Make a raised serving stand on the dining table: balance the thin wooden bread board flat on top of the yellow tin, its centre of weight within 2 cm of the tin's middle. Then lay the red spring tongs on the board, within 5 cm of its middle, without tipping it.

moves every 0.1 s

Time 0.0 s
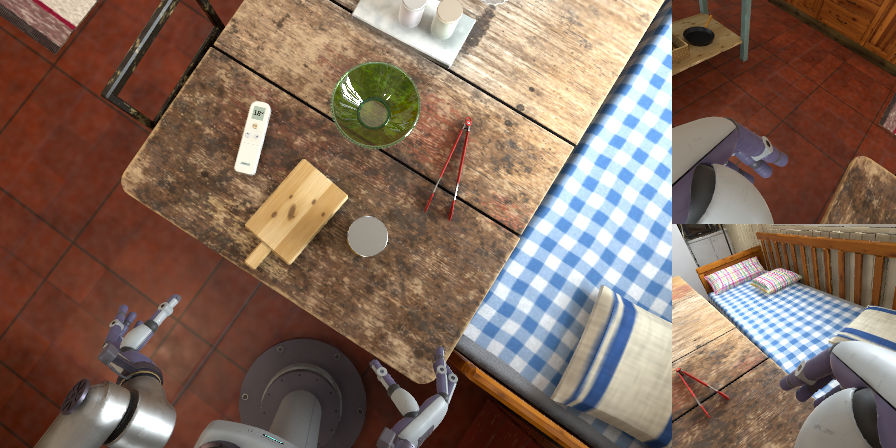C584 R534699205479572567598518511106t516488636i528615637m506616638r482616634 L413693229512570570587459526106t517512636i528385637m506384638r482384634

hold
Rm500498500
Rm500480500r501490502
Rm500458495r504459498
Rm500436476r506431479
Rm500441461r505432459
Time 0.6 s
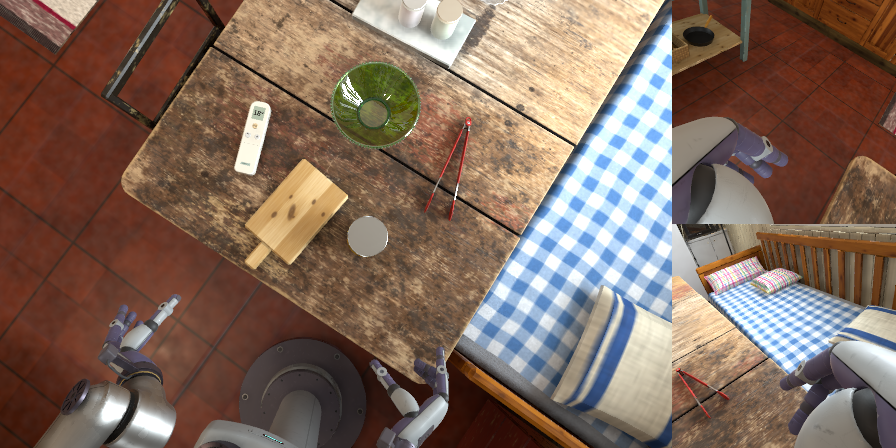C584 R534699205479572567598518511083t516488636i528615637m506560626r487560625 L413693229512570570587459526106t517512636i528385637m506384638r482384634

Rm500464467r503459464
Rr501483474
Rm500497494r500494487
Ri500499500
R501502503t500506501i499494501
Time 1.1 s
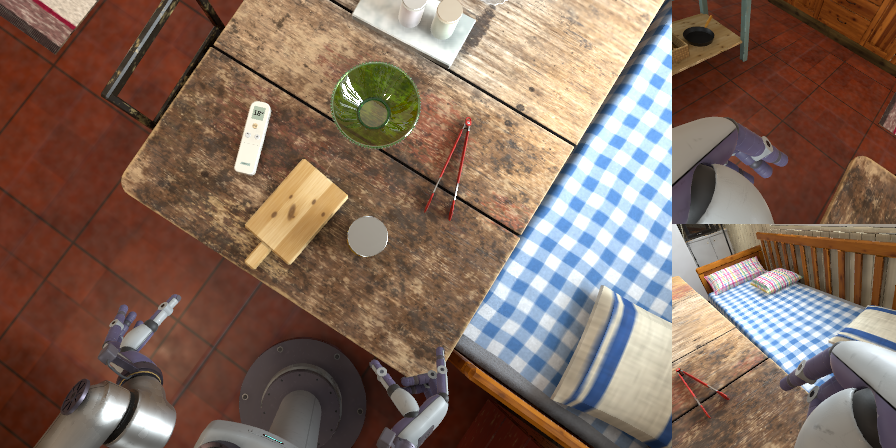C584 R534699205479572567598518511071t517488636i528614638m505537599r489531589 L413693229512570570587459526106t517512636i528385637m506384638r482384634

R504505507t500511501i499488501
R508510514501500499500t500513501i499486501
R512515522502501498500t500512500i499489500
R516521531502501497500t500512500i499490500
R519525535502501497500t500511500i499490500
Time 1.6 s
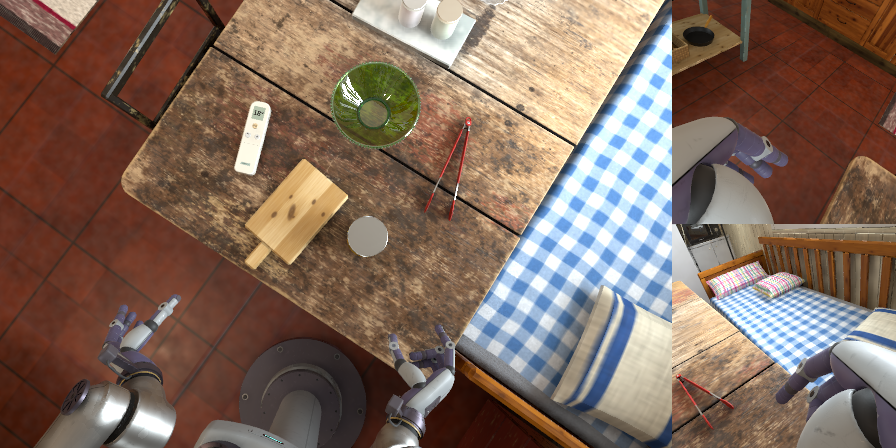C584 R540707217482571568598515510043t517507637i527596639m506537599r489531589 L413693229512570570587459526106t517512636i528385637m505384638r482384634

R521526538503501497500t500512500i499490500
R522526539503501497500t500511500i499490500
R521527539503501497500t500499500i500498500
R521525538503502497500t500508499i499490498m500499498r500499498
R522526539503502497500t499500500i500496500m500499500r500500499
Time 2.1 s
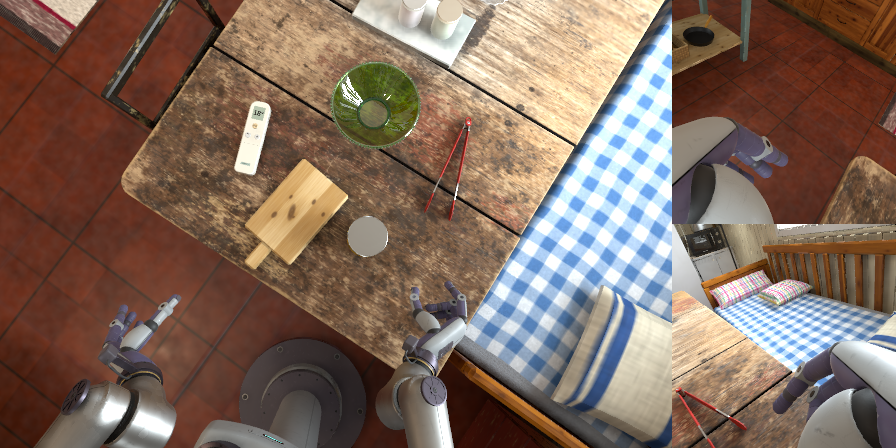C584 R551721238487568572599510509025t517518637i525583638m506536598r489530588 L413693229512570570587459526106t517512636i528385637m505384638r482384634

R521527540503501497500t500503500i500496500
R520526538503501496500t500505500i499495500
R521527538503501496500t502519497i499481496m500499496r500499496
R521529537504501497500t500503500i500497500m500501500r500500501
R520530537504501497500t500496501i501507501m500501501
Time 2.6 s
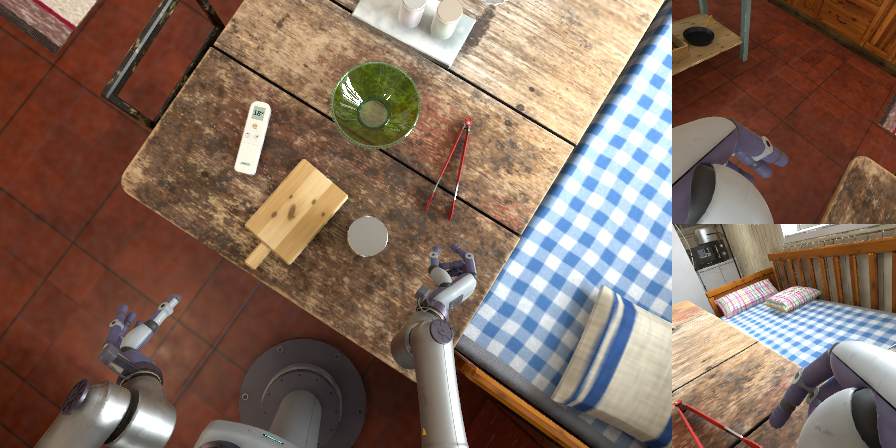C584 R561735257491566575600505508006t517530636i524569636m506535596r489530586 L413693229512570570587459526106t517512636i528385637m506384638r482384634

R519531535503502497500t499491501i501512502
R519534535503502497500
R517531530503501497500
R513526523503501497500
R510520516
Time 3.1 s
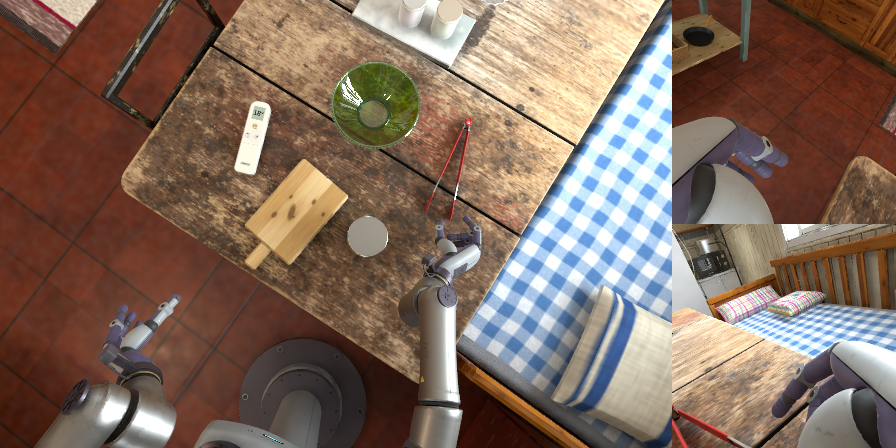C584 R571753275496563578600499506021t517521637i525581638m506536599r489531588 L413693229512570570587459526106t517512636i528385637m505384638r482384634

R505512510502500498500
R502504505
hold
hold
hold
R501504502t500503500i500496500
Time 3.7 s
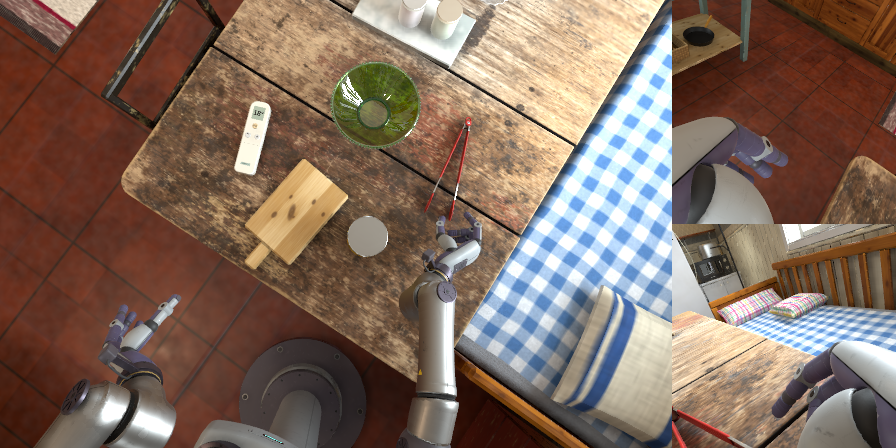C584 R571755277497561579600498506021t517521637i525581638m506536599r489531588 L413693229512570570587459526106t517512636i528385637m506384638r482384634

R501510505t500508499i499491498m500499499r500500498
R501517507t500502500i500498500m500500501r500500499
R501520509t500507499i499492498m500500499
R501519508t501516497i499484496m500498495r500499495
R501516506t500499501i500502501m500501500r500500501
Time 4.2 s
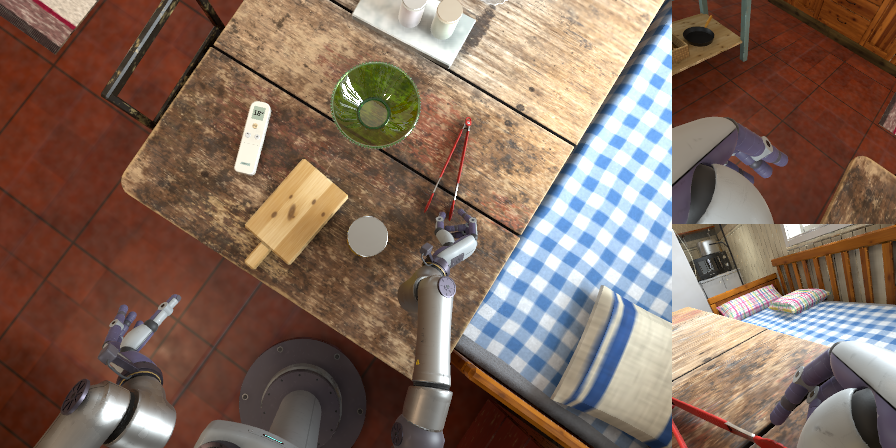C584 R572763280497562579600498506010t517528636i524573637m505536598r489531587 L413693229512570570587459526106t517512636i528385637m505384638r482384634

R501511504m500501502
R500508502m500501503
hold
Rt500498500
hold
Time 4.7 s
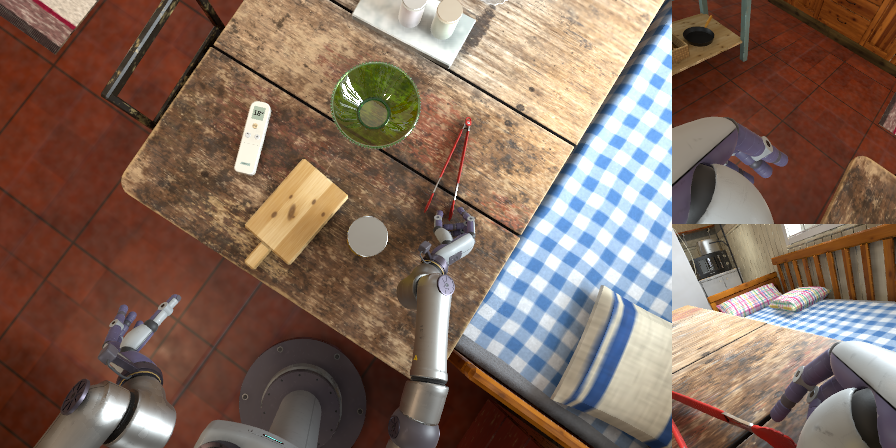C584 R572767282497561579600498506015t516525637i525577638m506536599r489531588 L413693229512570570587459526106t517512636i528385637m505384638r482384634

hold
Rt500505500i500496500
Rt500506500i499494500
Rt500506500i499493500
Rt500505500i499494500
Rt500505500i499494500
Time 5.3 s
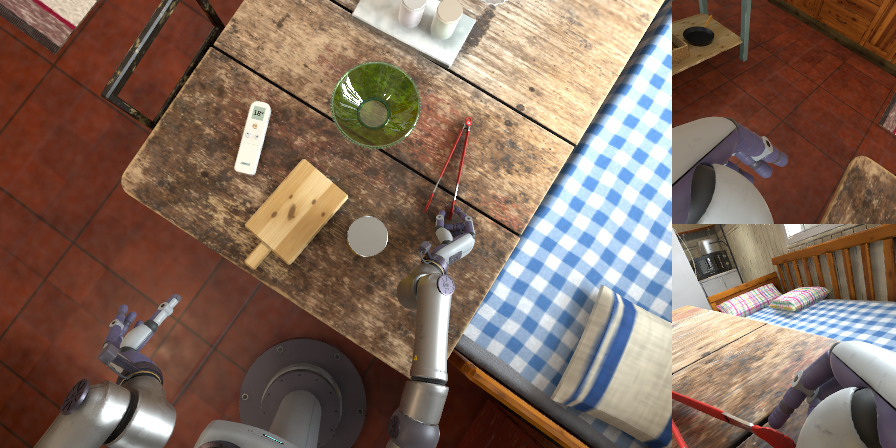C584 R572767282497561579600498506005t517531637i524570639m506536599r489531588 L413693229512570570587459526106t517512636i528385637m506384638r482384634

Rt500504500i499493500
Rt500505500i500493500
Rt500505500i500499500
Rt500505500i500501499
Rt499506499
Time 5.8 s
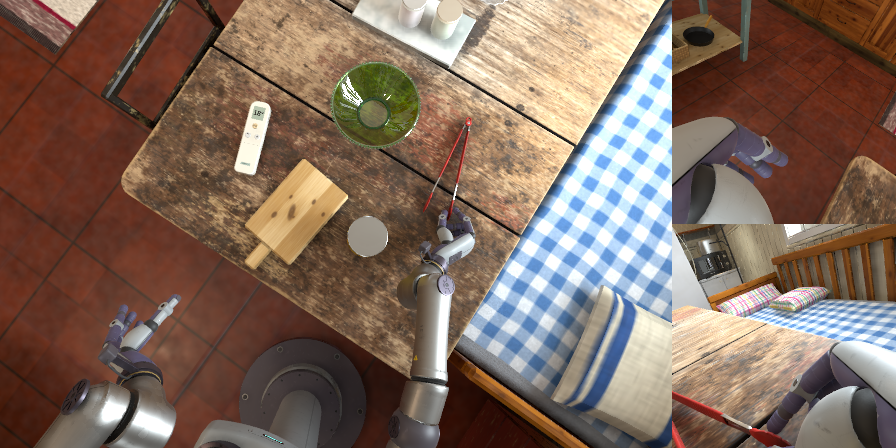C584 R572767282497561579600498506000t517538637i524565638m506537599r489531588 L413693229512570570587459526106t517512636i528385637m505384638r482384634

Rt499506499
Rt499506499
Rt499506500
hold
Rt499506499
Rt499505498i500497499m500499498r500500499
Rt499506498i499495499m500498495r500499496
Rt499510496i499491497r500498495
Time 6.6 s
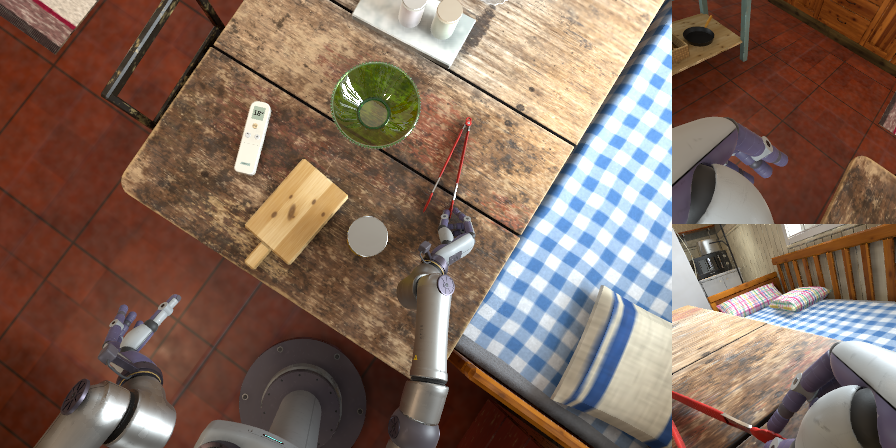C584 R572767282497561579600498506000t518543637i524564638m506537598r489531587 L413693229512570570587459526106t517512636i528385637m506384638r482384634

Rt501523490i498479491m500498495r500499495
Rt503534483i498469483m500498495r500499495
Rm500498495r500499495
Rm500498495r500499495
Rm500498495r500499495
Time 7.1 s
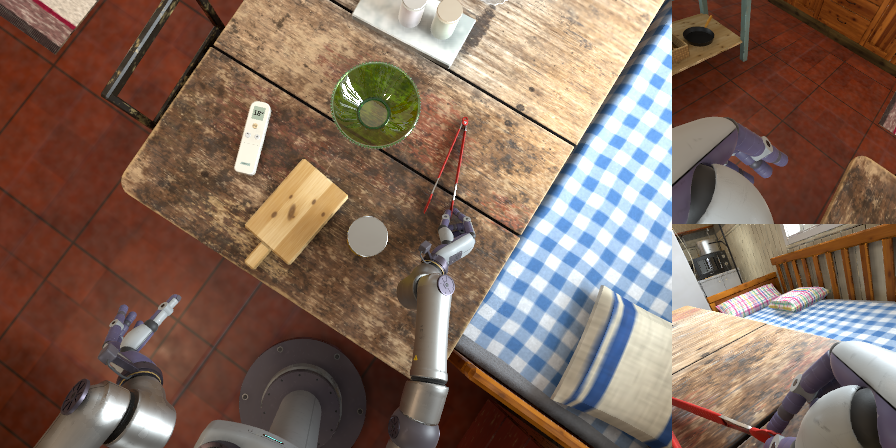C584 R572767282497561579600498506000t518545636i523562637m505536595r489528579 L413693229512570570587459526106t517512636i528385637m506384638r482384634

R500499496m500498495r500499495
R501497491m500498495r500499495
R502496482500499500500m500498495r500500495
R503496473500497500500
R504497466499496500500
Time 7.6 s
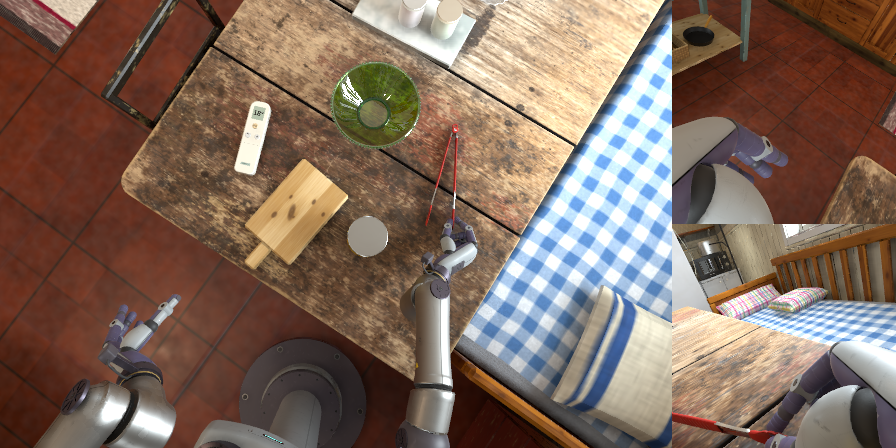C584 R573765274495561579600498508000t517546636i523561637m505536593r489528571 L413693229512570570587459526106t517512636i528385637m505384638r482384634

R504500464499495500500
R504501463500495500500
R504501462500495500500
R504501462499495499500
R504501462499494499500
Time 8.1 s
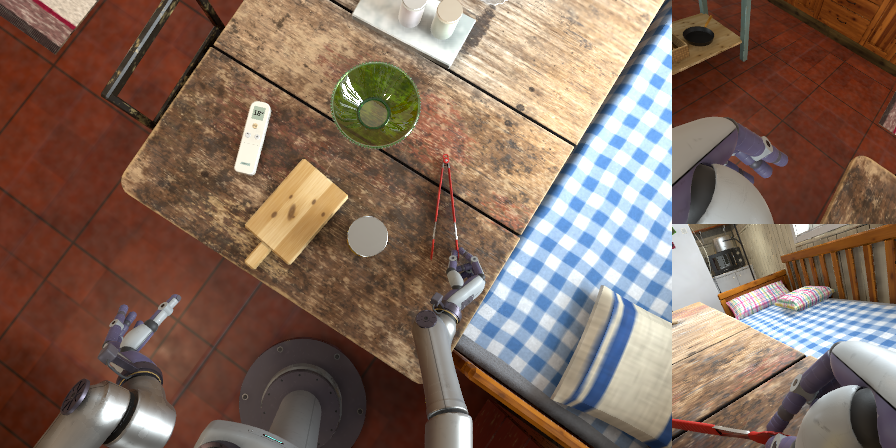C584 R575765256489561578599498516000t517546636i523561637m506536593r489528571 L413693229513570570587459526106t517512636i528385637m505384638r482384634

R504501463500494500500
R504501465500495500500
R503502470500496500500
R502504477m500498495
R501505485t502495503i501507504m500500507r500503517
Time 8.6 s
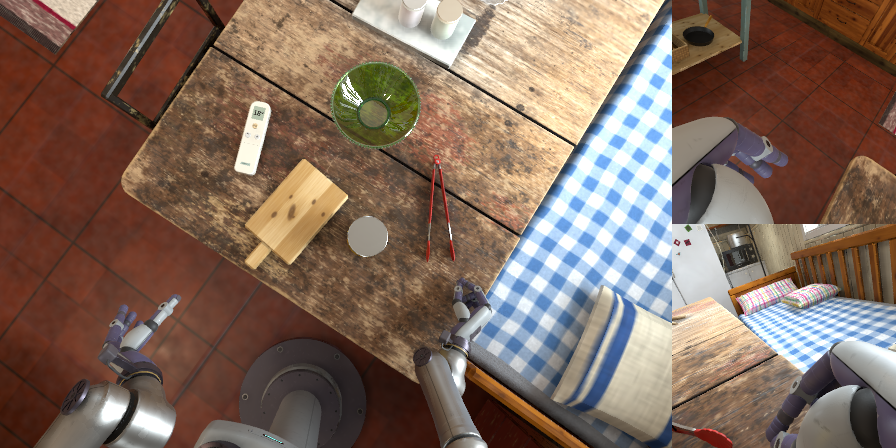C584 R578766236482561577597498524000t515551634i523556635m506536592r489528571 L413693229513570570587459526106t517512636i528385637m506384638r482384634

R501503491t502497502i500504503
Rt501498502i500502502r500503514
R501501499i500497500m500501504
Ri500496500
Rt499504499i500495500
